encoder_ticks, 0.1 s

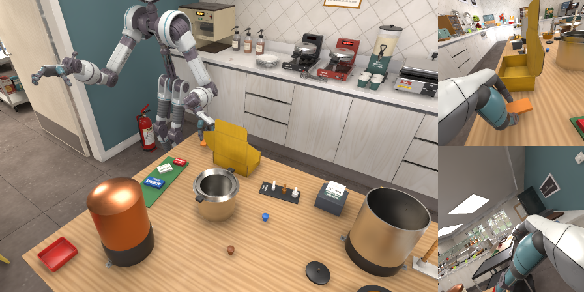R joints 52 4 -29 91 17 -36 72, 866 148 476, 41 87 -27, 89 -31 34, 119, tips 21 -14 152, 30 130 154, 6 130 155. L joints -8 18 37 117 -11 -86 90, 348 715 83, 37 17 -91, 36 -93 -3, 16, tips 22 -32 153, 23 -82 155, 9 -55 79. Torso joints 555. Base. Camera 1383 1617 1000, -64 -50 -58, -61 79 0
2640,2094,1718,3079,2241,1643,2868,119,21,-14,152,30,130,154,6,130,155,1959,2253,2466,3375,1920,1074,3078,16,22,-32,153,23,-82,155,9,-55,79,555,0,0,2048

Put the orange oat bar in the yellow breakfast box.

2642,2093,1719,3081,2240,1641,2868,119,21,-14,152,30,130,154,6,130,155,1930,2311,2525,3359,2022,1116,3007,2,22,-39,152,24,-75,154,9,-56,79,554,0,0,2048
